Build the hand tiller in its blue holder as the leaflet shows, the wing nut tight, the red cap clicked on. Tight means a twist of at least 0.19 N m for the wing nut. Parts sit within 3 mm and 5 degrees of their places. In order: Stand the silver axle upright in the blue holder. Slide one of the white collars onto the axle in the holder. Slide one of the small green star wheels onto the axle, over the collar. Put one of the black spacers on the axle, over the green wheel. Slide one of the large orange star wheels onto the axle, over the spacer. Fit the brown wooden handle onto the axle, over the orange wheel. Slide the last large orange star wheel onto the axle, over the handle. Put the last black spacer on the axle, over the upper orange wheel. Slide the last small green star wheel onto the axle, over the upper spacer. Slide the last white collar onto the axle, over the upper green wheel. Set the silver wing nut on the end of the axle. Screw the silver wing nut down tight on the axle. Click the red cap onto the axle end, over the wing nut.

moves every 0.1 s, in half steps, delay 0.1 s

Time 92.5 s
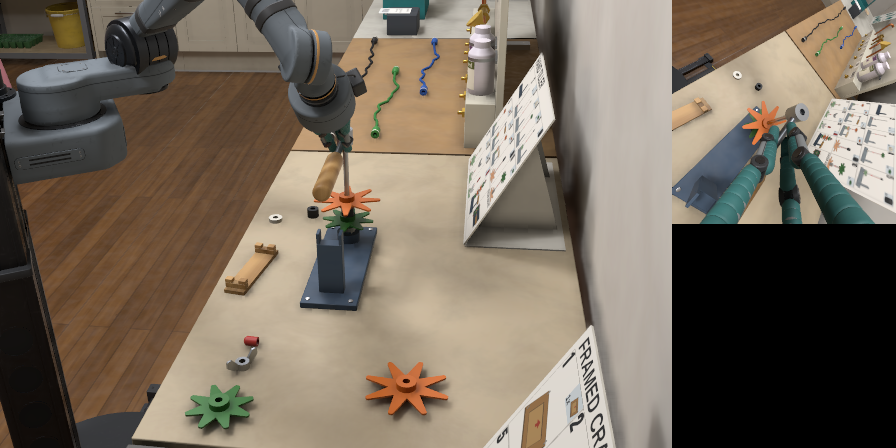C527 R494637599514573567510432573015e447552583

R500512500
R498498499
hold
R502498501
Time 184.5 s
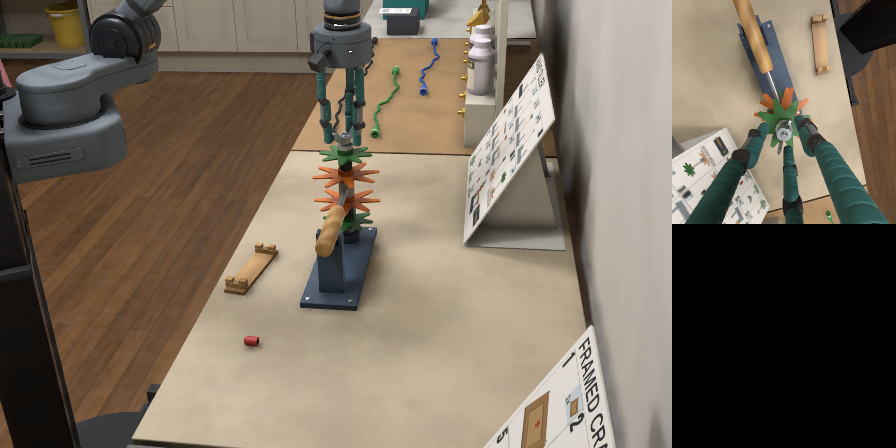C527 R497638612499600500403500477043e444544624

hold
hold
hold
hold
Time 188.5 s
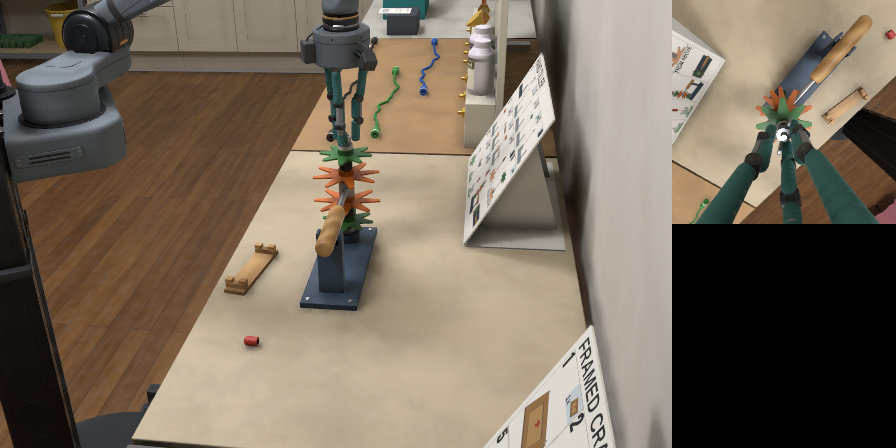C527 R497638612501600500471500404029e440558628

hold
hold
R499500502
hold
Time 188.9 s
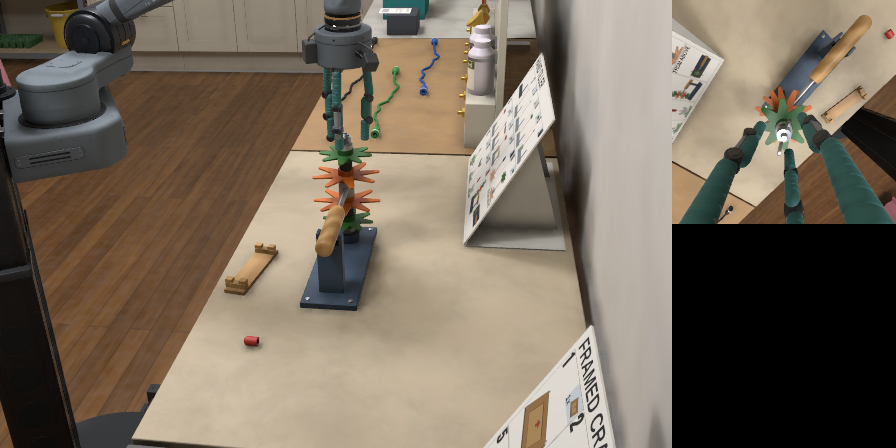C527 R497638612499600500471500404063e441559627

R500500500500476500500
R500500500501434498500
R502500501501402498500
R500500500500392500500
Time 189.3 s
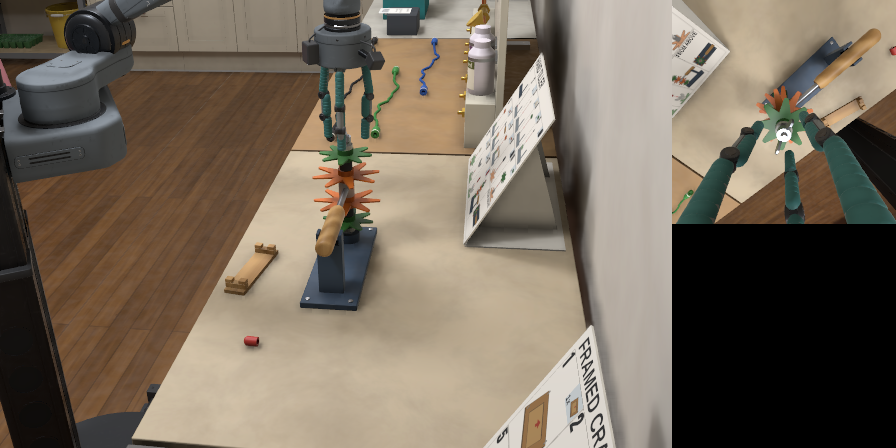C527 R497638612500600500493500400065e441557627

R500500500500392500500
R500500500503392499500e499492497
R500500500502394501500
R500500500500392500500
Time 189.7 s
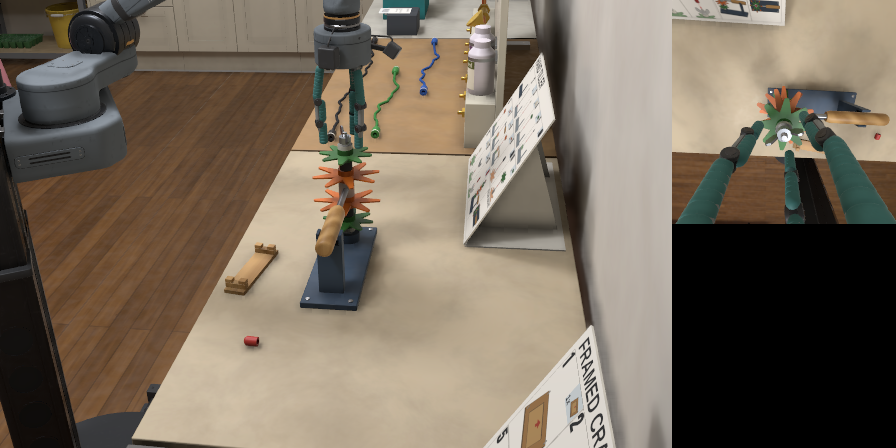C527 R497639612500600500567500426065e441555627

R500500500501392498500
R500500500503392499500
R501498498502394501500e504496497
R500500500502392501500
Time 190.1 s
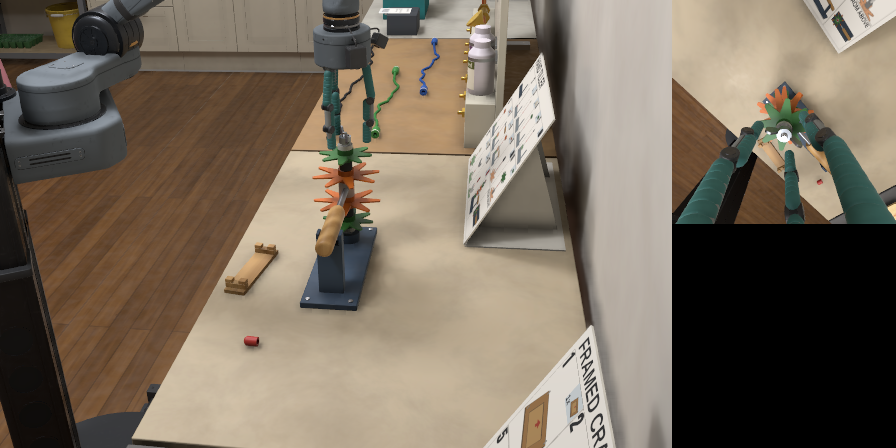C527 R497638612500600500600500497065e441552627

R499500502500392500500
R500500500501392498500
R500500500503392499500
R498500499502394501500
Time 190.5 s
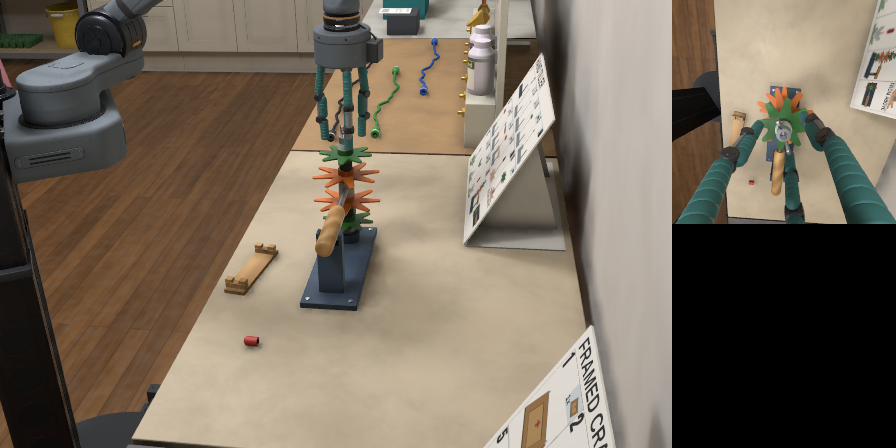C527 R497638612500600500571500570065e442550627

R500500500500394500500
R500500500500392500500e503496499
R500500500502392501500
R500500500502392501500
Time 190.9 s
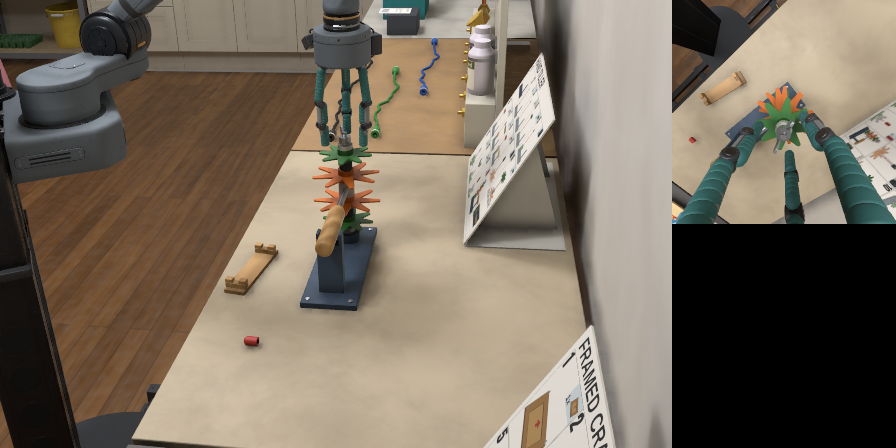C527 R497638612500600500499500600065e442548626

R500500500500392500500
R500500500501392498500
R500500500502392501500
R500500500502392501500e504498497
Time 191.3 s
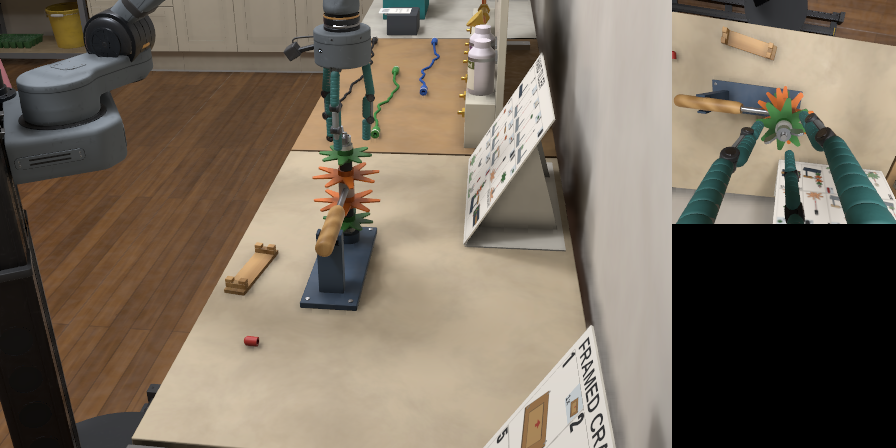C527 R497638612500600500427500569065e442546626

R501500498502392501500
R500500500500392500500
R500500500500418500500
R500500500500460500500
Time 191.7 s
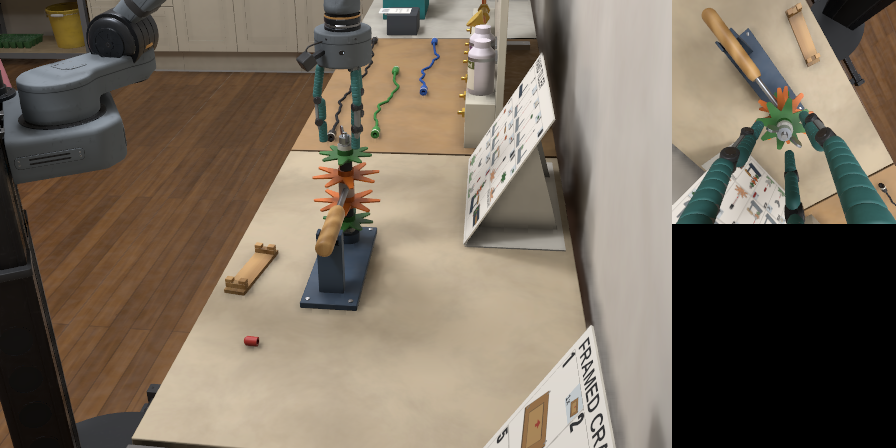C527 R497638612500600500400500495065e443545625

hold
hold
R500500500500502500460
R500500500500500500460
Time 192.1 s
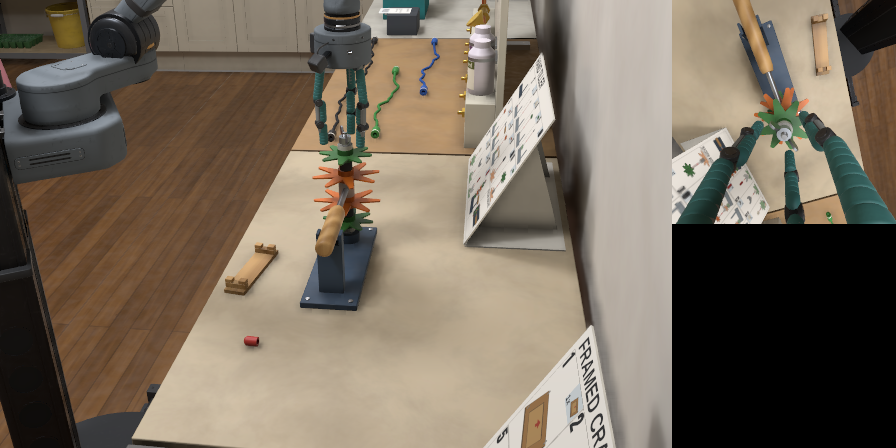C527 R497638612500600500403500477065e443544625

R500500500500500500460
R500500500500500500460
R500500500500500500463
hold
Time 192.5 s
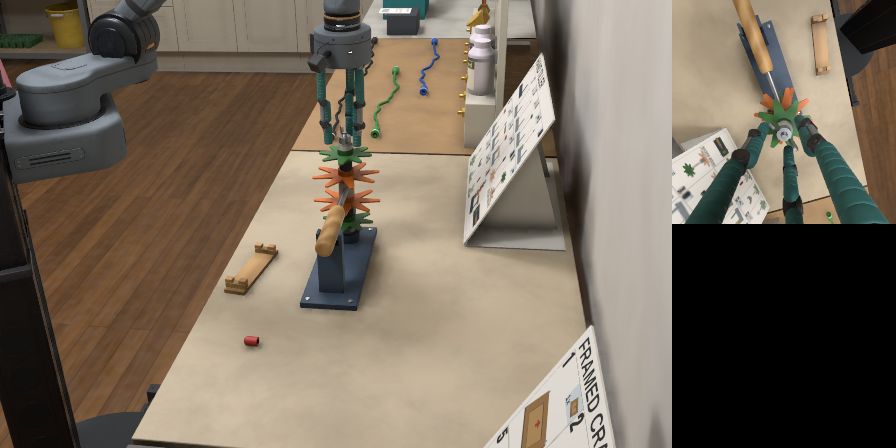C527 R497638612500600500403500477043e443544625

hold
hold
hold
hold
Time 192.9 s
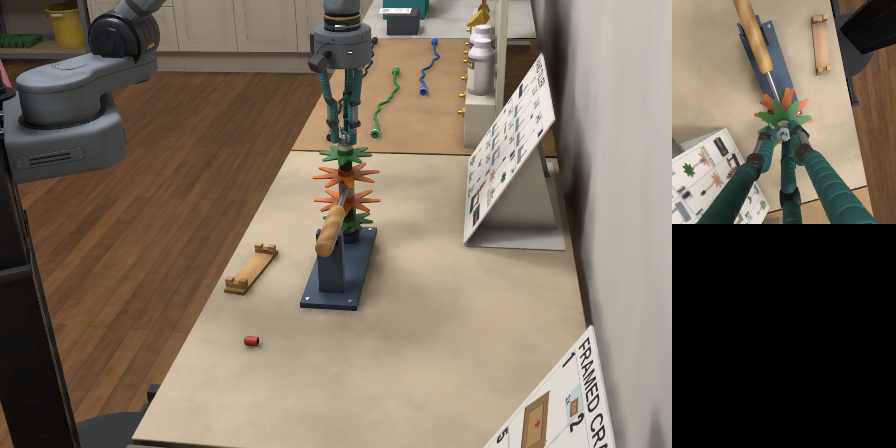C527 R497638612500600500403500477022e443544625

R500500500500500500492
hold
R500500500500524500500
R500500500500568500500
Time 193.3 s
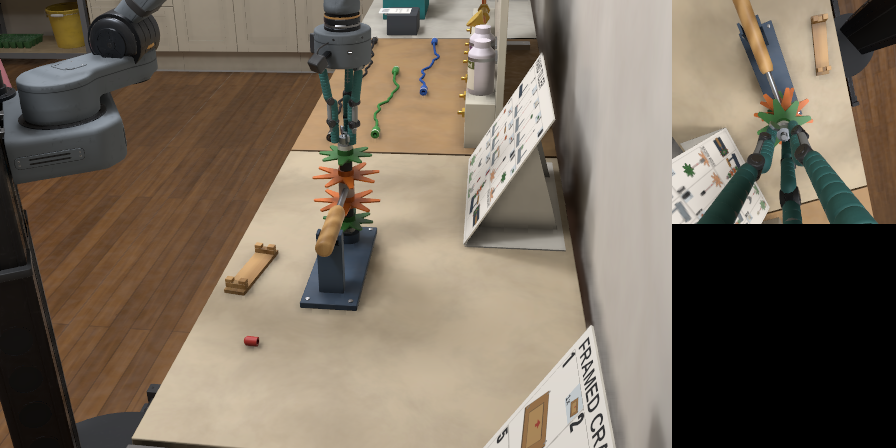C527 R497638612500600500403500477021e443544625

R500500500500598500500
R500500500498606499500e497512505
R500500500498608499500
R500500500498608499500
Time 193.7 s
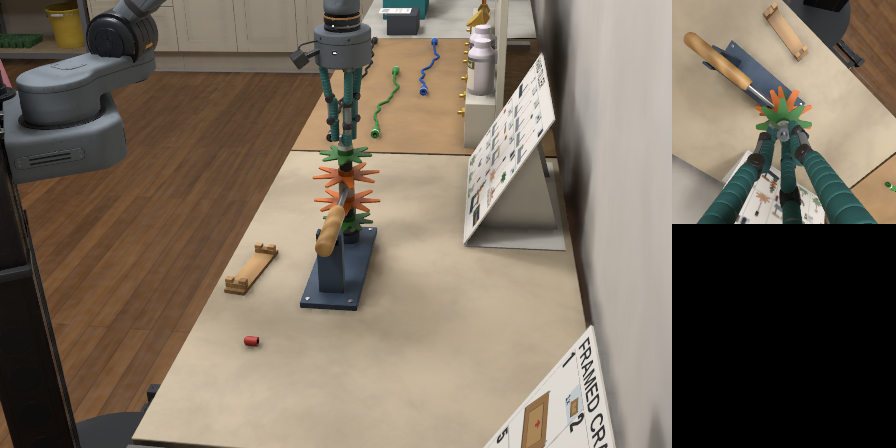C527 R497639612500600500407500538021e443546625

R500500500499608502500
R500500500499608502500
R500500500499610502500e495514504
R498500499497608501500
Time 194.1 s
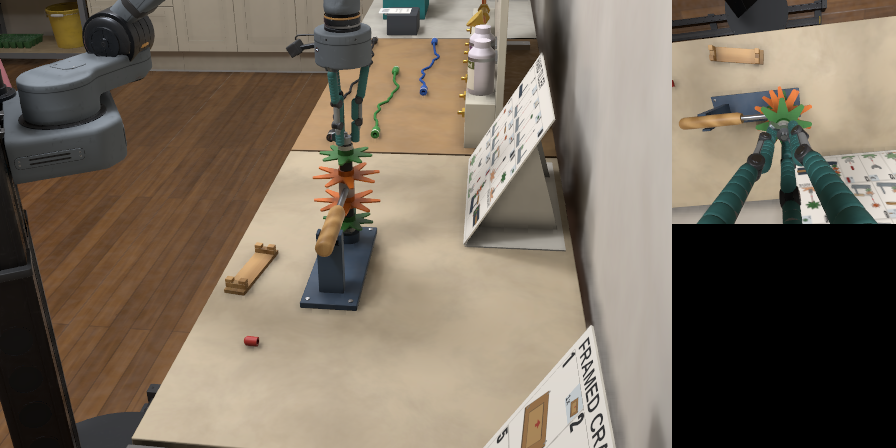C527 R497639612500600501463499593021e443547626

R498500499497608501500
R500500500499608502500
R500500500499608502500
R500500500499608502500
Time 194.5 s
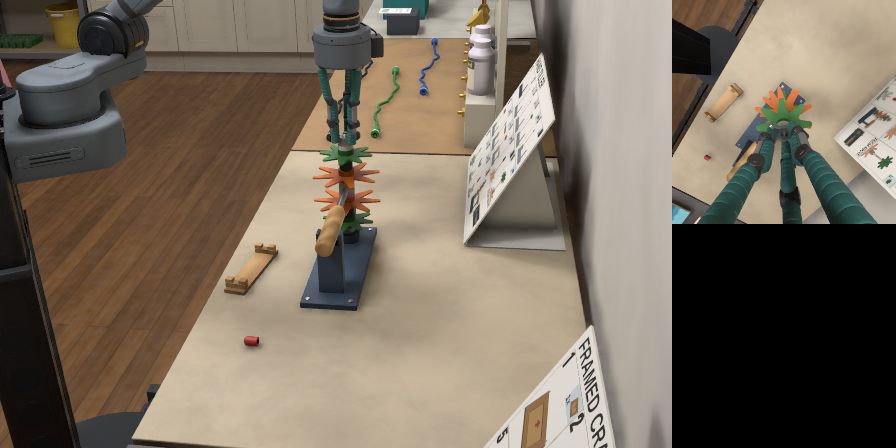C527 R497639612500600500542500591021e442550626

R497500501499608502500
R497500501499608502500e496514503
R498500499499608502500
R500500500499610502500
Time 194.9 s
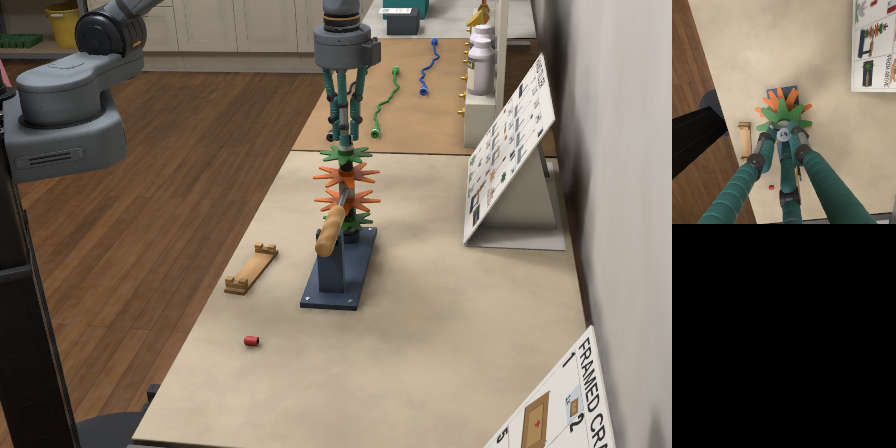C527 R497639612500600500594500533021e441552627

R500500500499608502500
R499500502499608502500
R499500502499608502500e498518504
R500500500499608502500
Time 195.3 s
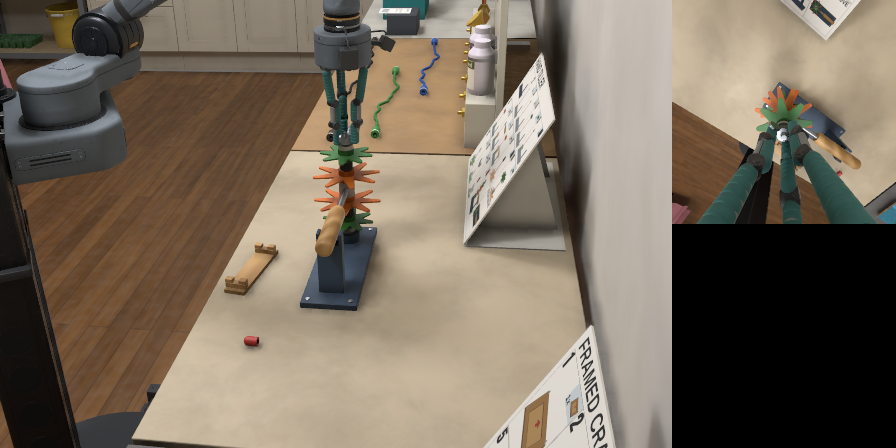C527 R497639612500600500589500455021e441554627

R500500500499608502500
R498500499499610502500
R498500499499610502500
R498500499499608502500
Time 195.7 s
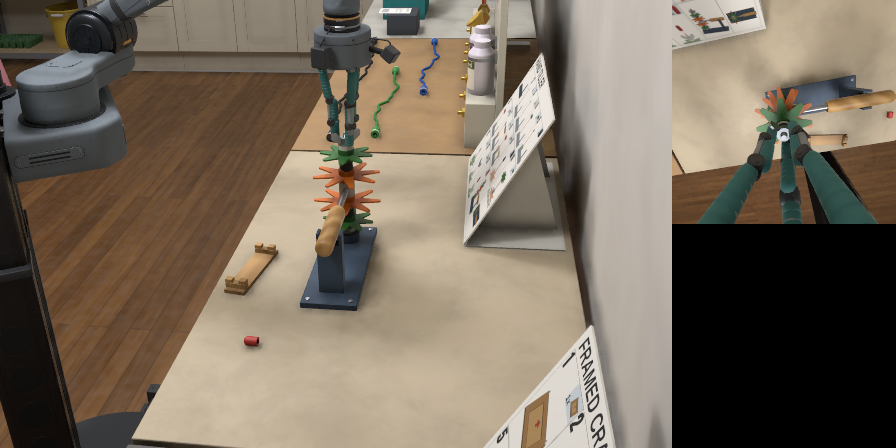C527 R497639612500600500529500404021e441557627

R499500502499584502500
R499500502499540502500
R500500500499510502500
hold
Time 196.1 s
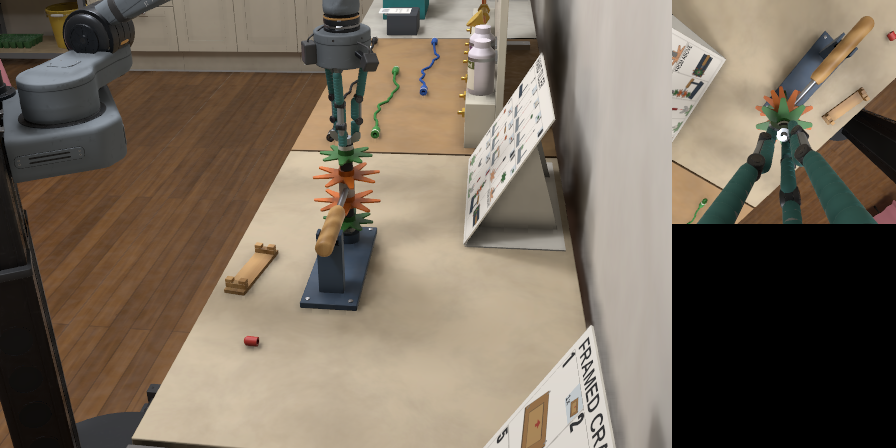C527 R497639612500600500472500404021e440558627

R498500499
R498500499502500501540
R498500499502500501540
R500500500500500500540
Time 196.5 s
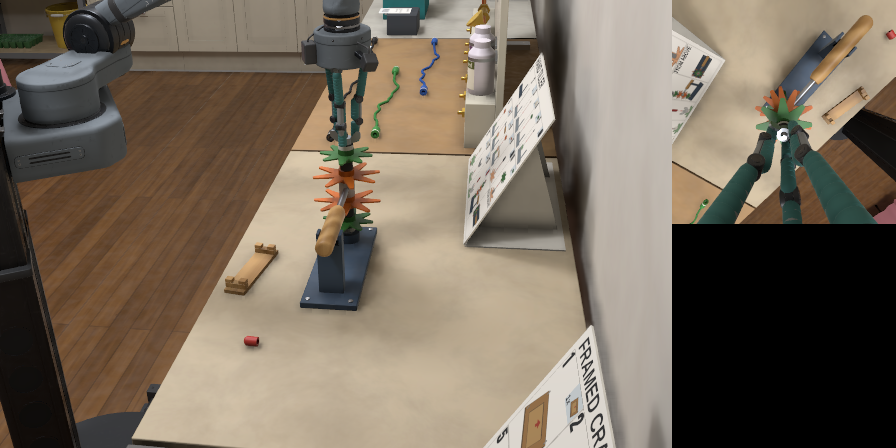C527 R497639612500600500471500404022e440558627

R502500501499500502536
hold
R500500500500500500500
hold
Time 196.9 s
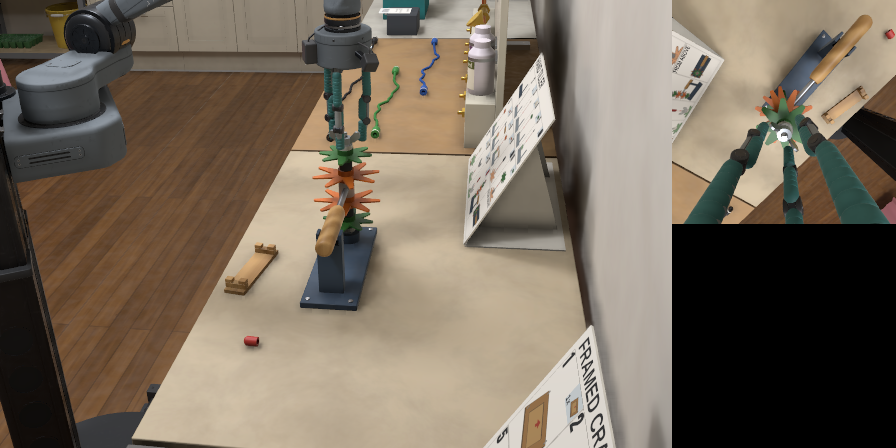C527 R497639612499600500471500404053e441558627

hold
R500500500500476500500
R500500500500434500500
R500500500500402500500e499496502
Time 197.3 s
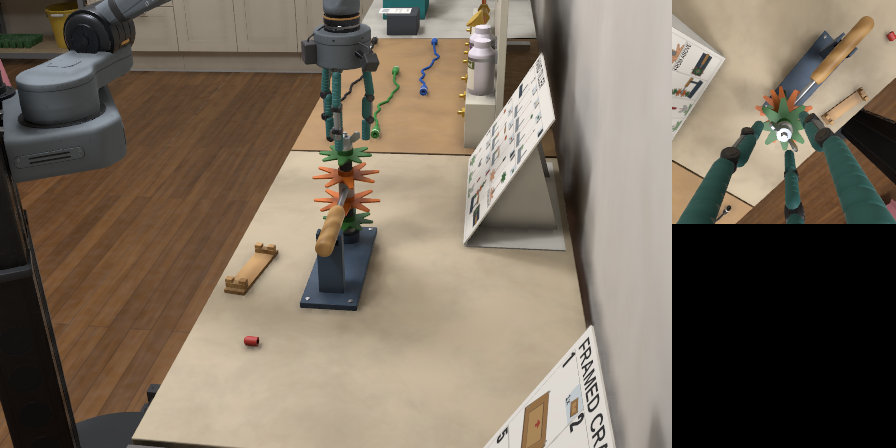C527 R497639612500600500477500403064e441558627

R500500500500392500500
R500500500502392501500
R500500500503392499500
R500500500503392499500
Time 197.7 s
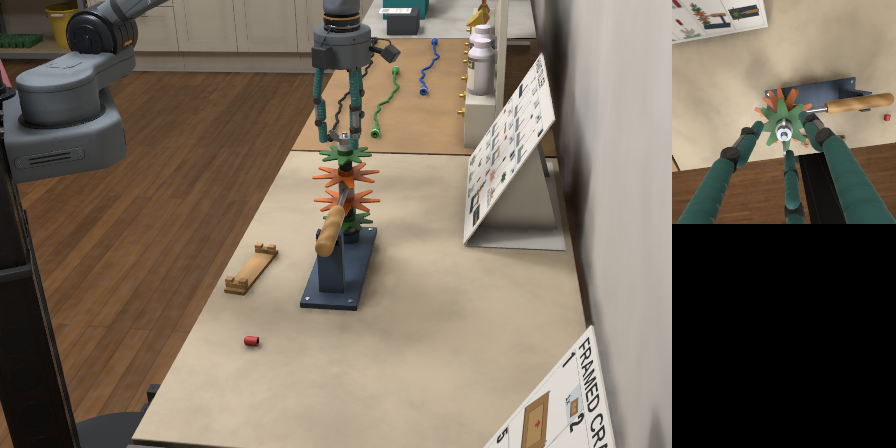C527 R497639612500600500551500414064e441556627

R499500502501392498500
R500500500500392500500
R500500500500392500500
R501500498502394501500e501498498
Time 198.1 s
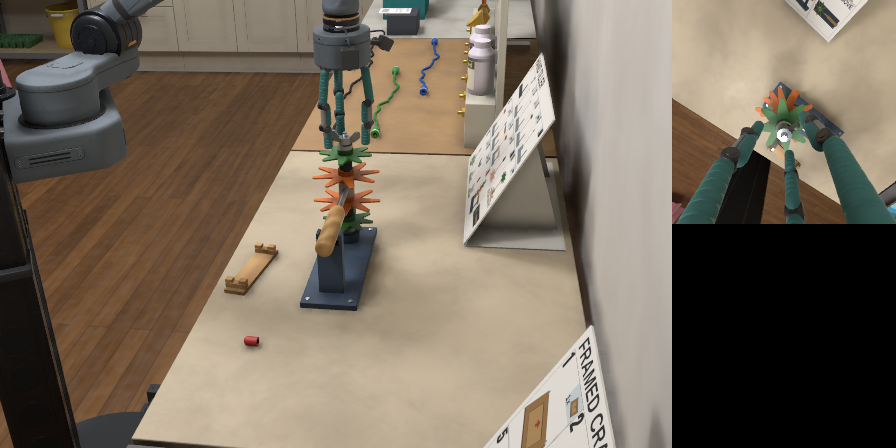C527 R497639612500600500597500477064e441553627

R500500500502394501500
R500500500503392499500
R500500500503392499500
R501500498500392500500
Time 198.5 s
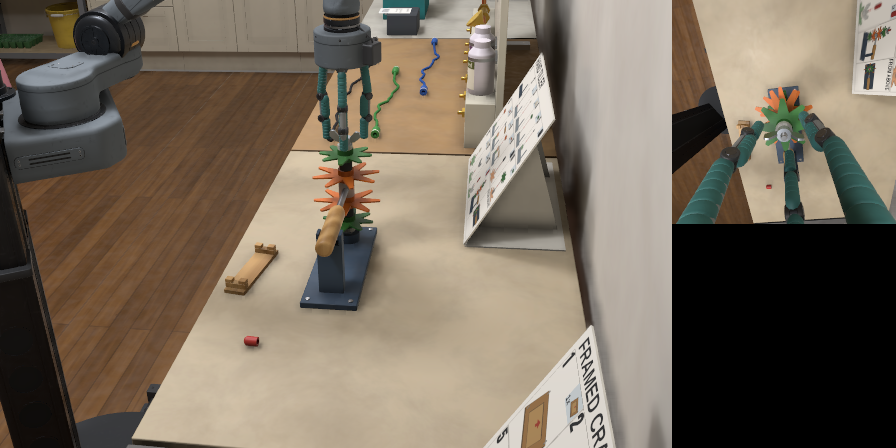C527 R497639612500600500584500554064e442552627

R500500500500392500500
R499500502502392501500
R500498500502392501500
R500500500502392501500e501494498
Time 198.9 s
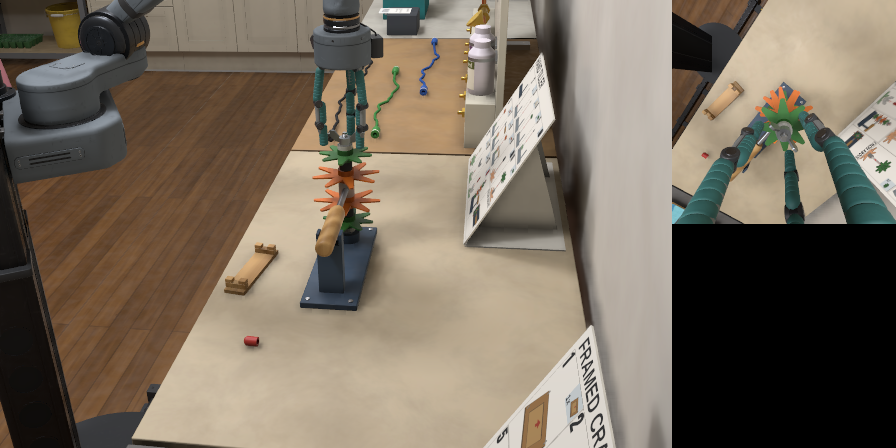C527 R497639612500600500519500598064e442549626

R500500500503394499500
R500500500501394498500
R500500500500392500500
R500500500500392500500
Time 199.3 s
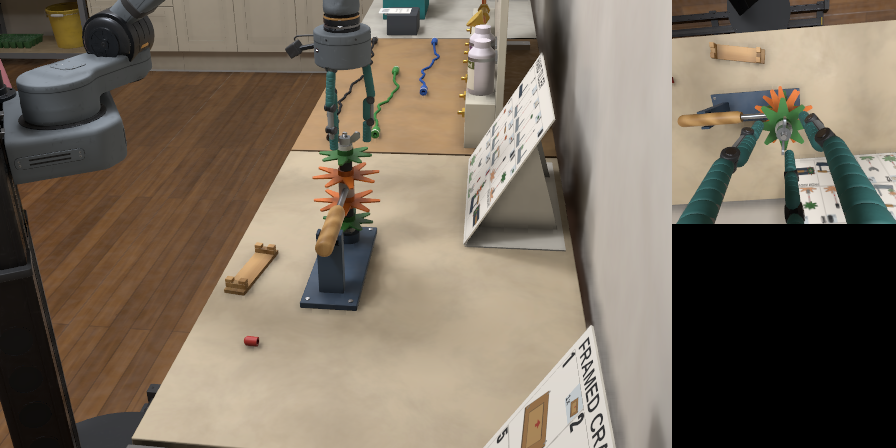C527 R497639612500600500443500582064e442547626

R501500498502392501500e501500498
R500500500502392501500
R499500502500392500500
R500500500500416500500
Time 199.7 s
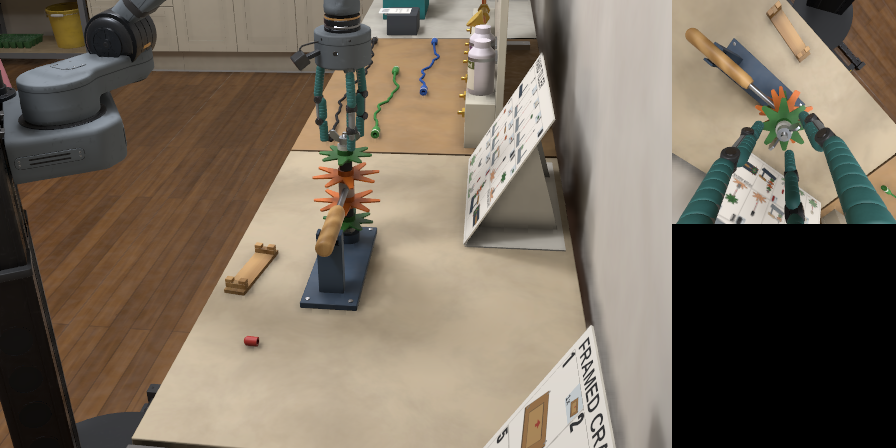C527 R497639612500600501401500515064e443546625

R498500499500460500500
R501500498500490500500
hold
R500500500500502500460
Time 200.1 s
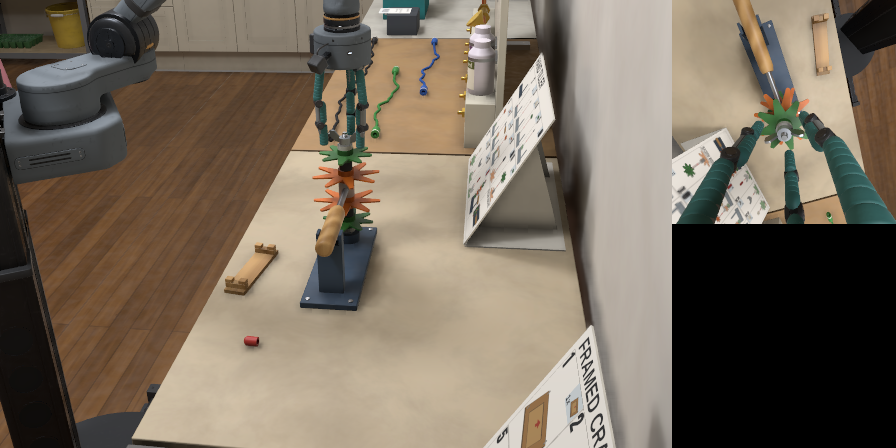C527 R497639612500600500403500477064e443545625

R500500500500502500460
R500500500500500500460
R500500500500500500460
R500500500500500500463
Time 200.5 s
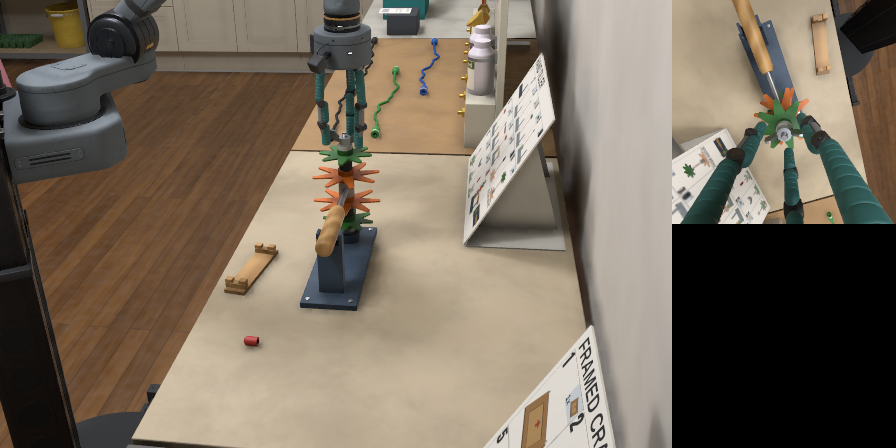C527 R497639612500600500403500477052e443545625

hold
hold
hold
hold
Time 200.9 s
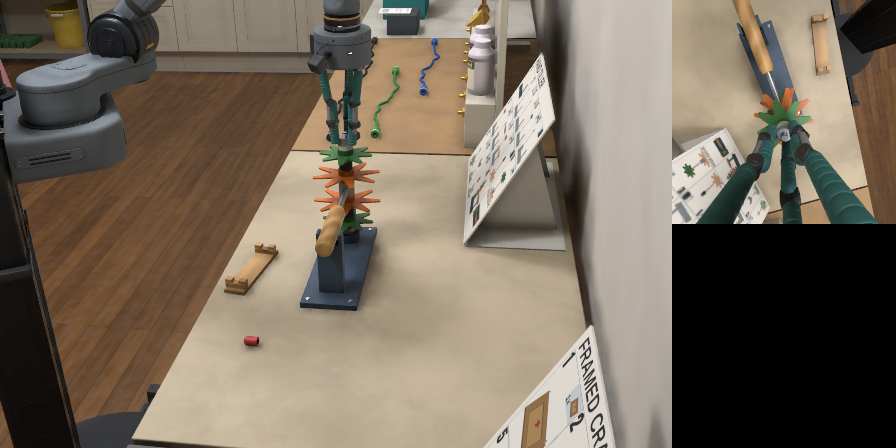C527 R497639612500600500403500477022e443545625

hold
R500500500500500500492
hold
R500500500500524500500
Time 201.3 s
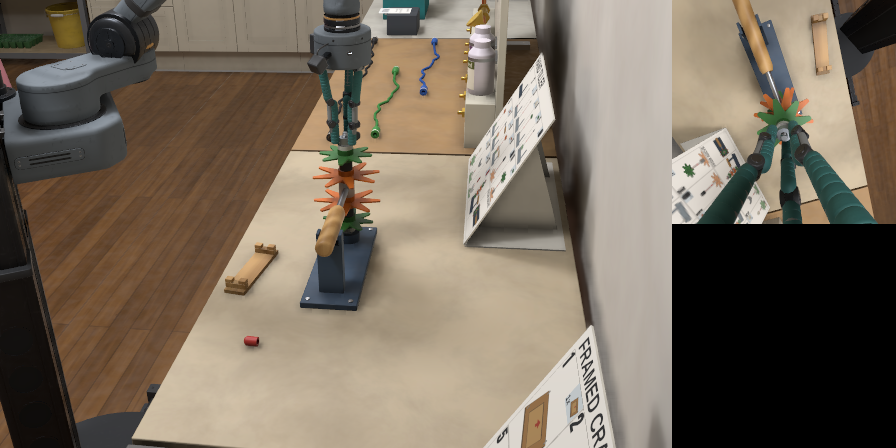C527 R497639612500600500403500477021e443545625

R500500500500566500500
R500500500500596500500
R500500500499606502500
R500500500499606502500
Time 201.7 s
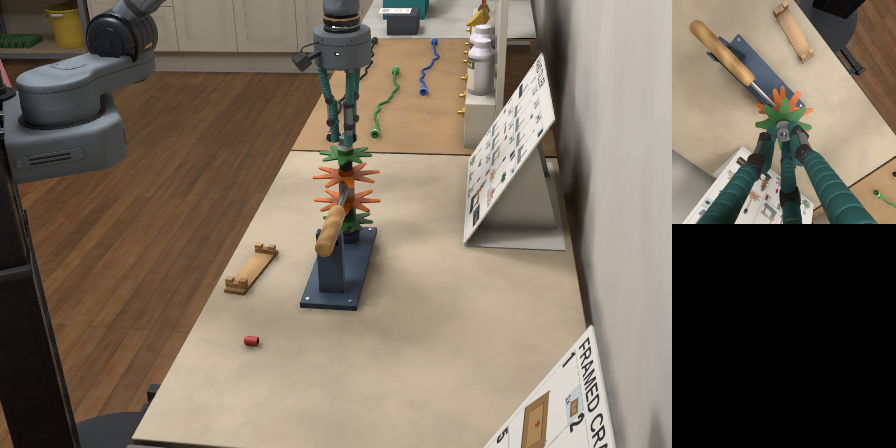C527 R497639612500600501404500528021e443545625

R500500500497606501500e496514507
R500500500497608501500
R498500499497608501500
R498500499500606500500
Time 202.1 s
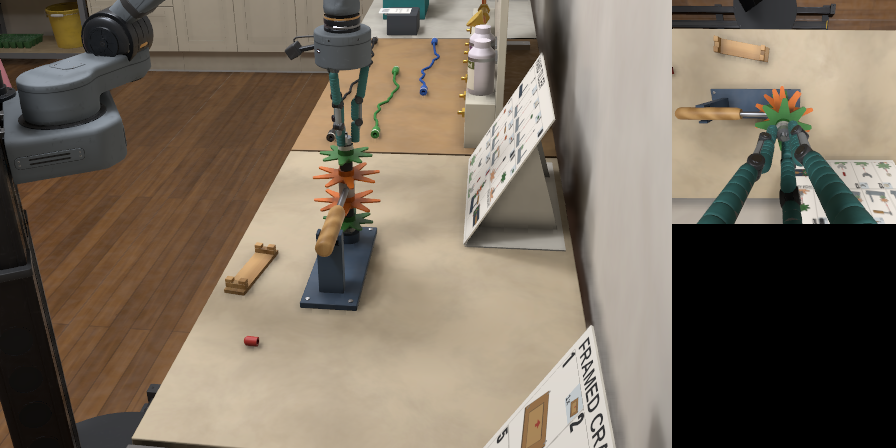C527 R497639612500600500453500588021e443548626

R500500500499606502500
R500500500499606502500
R500500500499608502500
R498500499499608502500e499514502
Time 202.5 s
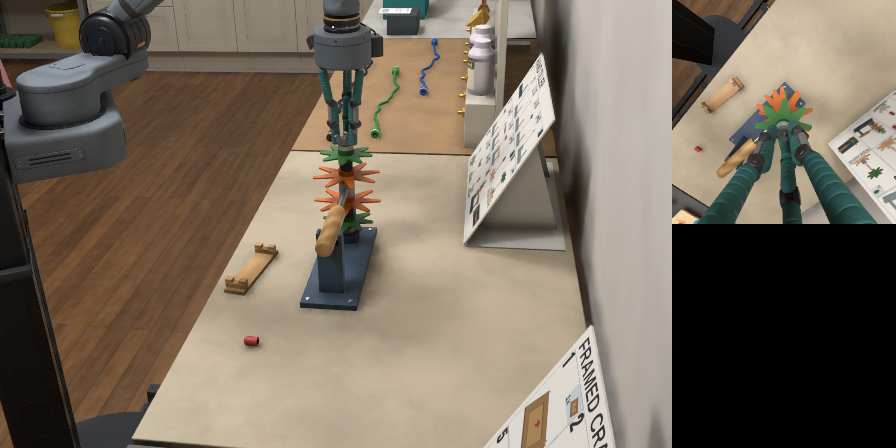C527 R497639612500600501530499595021e442549626

R497500501499606502500
R497500501499606502500
R500500500499606502500
R500500500499606502500
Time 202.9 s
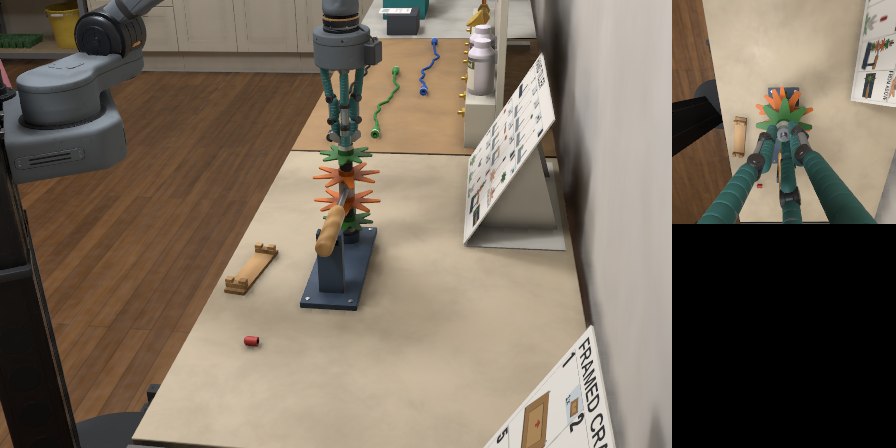C527 R497639612501600500589499546021e441551627

R500500500499608502500e498518504
R499500502499594502500
R499500502500566500500
R498500499500546500500
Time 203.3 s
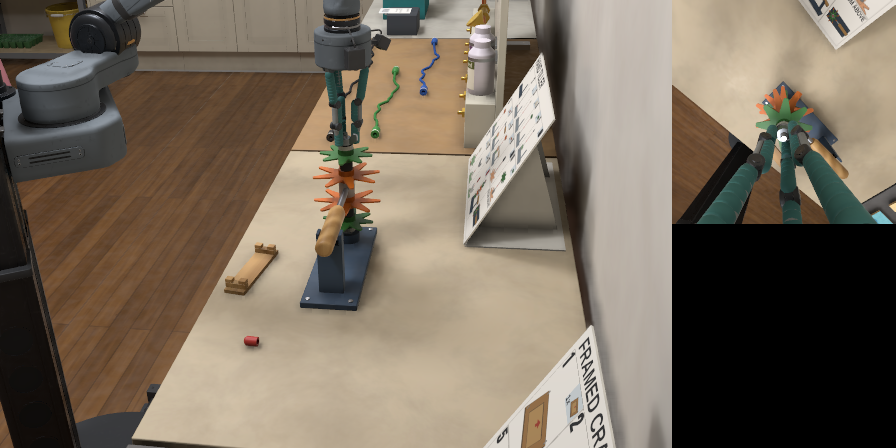C527 R497639612500600500597500476021e441554627

R500500500500540500500
R500500500500540500500
R500500500500540500500
R500500500500540500500
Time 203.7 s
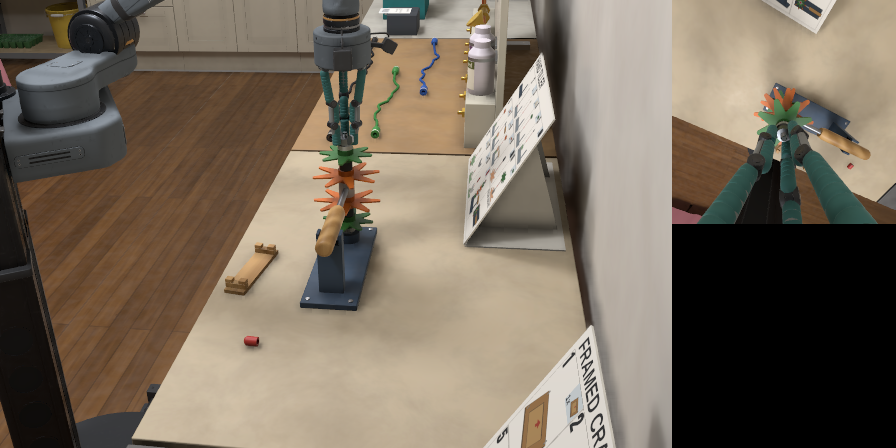C527 R497639612500600500585500447021e441555627

R500500500500540500500
R500500500500540500500
R500500500500540500500
R500500500500540500504
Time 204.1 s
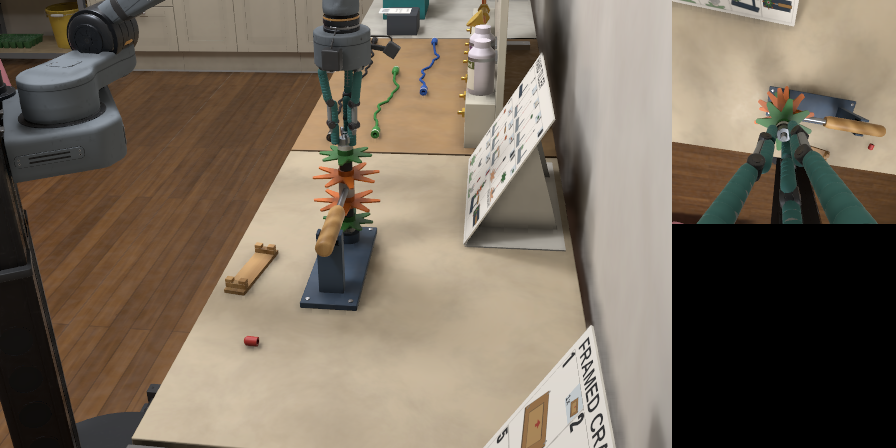C527 R497639612500600500566500425021e441555627

R500500500500542500500
R500500500500492500500
hold
hold
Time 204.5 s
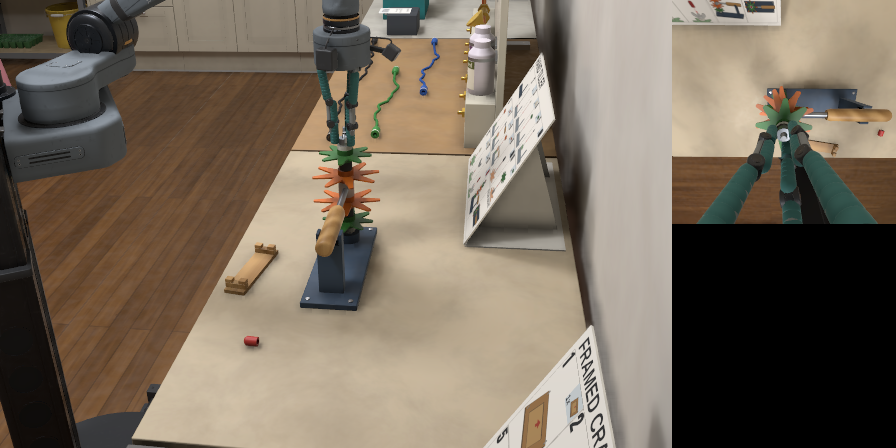C527 R497639612500600500559500420021e441555627

hold
hold
R500500500500516500500
R500500500500532500500
R500500500500524500500
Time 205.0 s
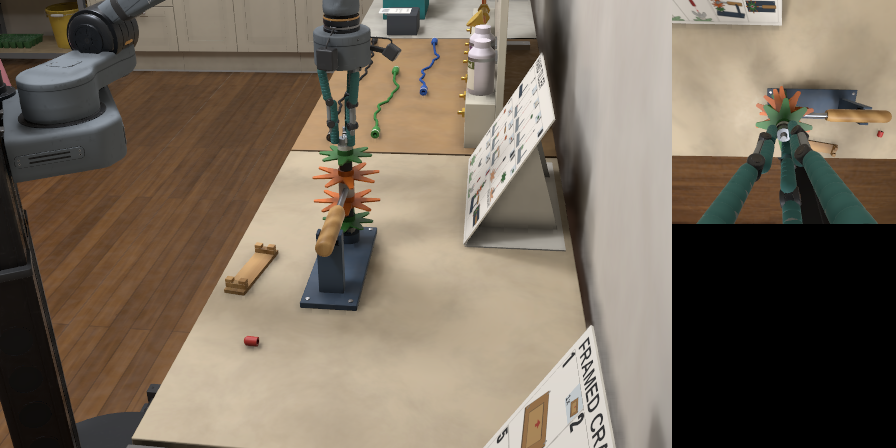C527 R497639612500600500554500416021e441555627

hold
R500500500500504500500
hold
hold
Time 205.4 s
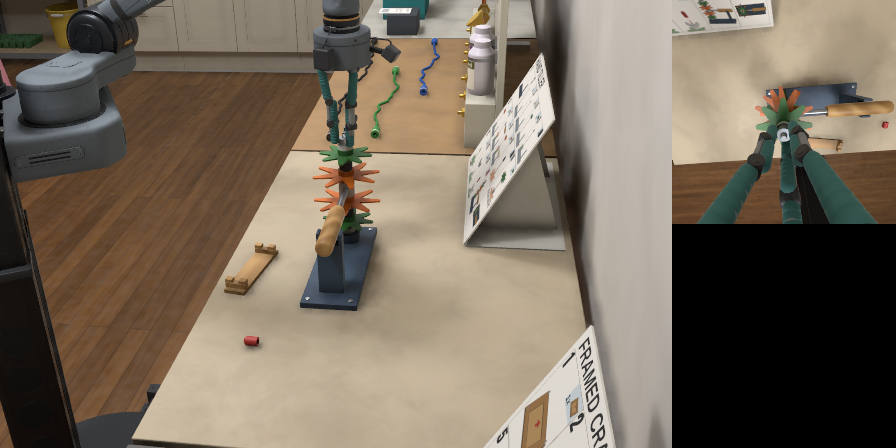C527 R497639612500600500548500412021e441555627

R500500500500502500515
hold
hold
hold
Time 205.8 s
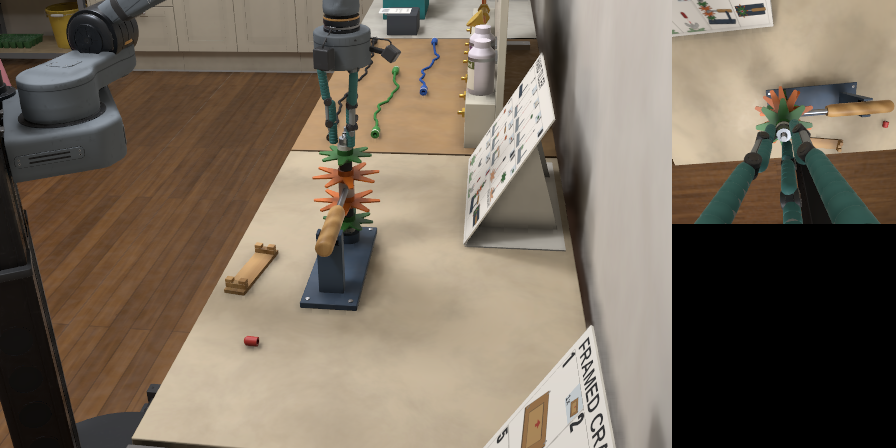C527 R497639612500600500547500412030e441556627

hold
hold
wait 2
R500488500
R497474496
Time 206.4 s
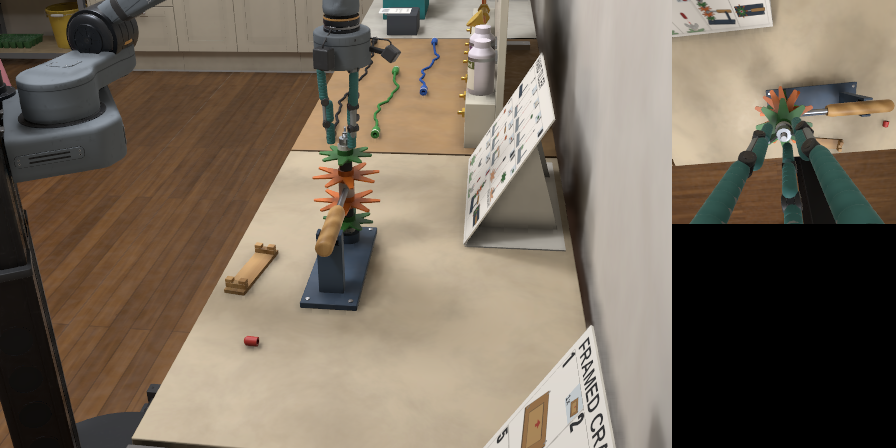C527 R497639612500600500547500412036e441556627

R491466484497496496500
R480466469493492492500
R468476451491488488500
R459492437488484484500
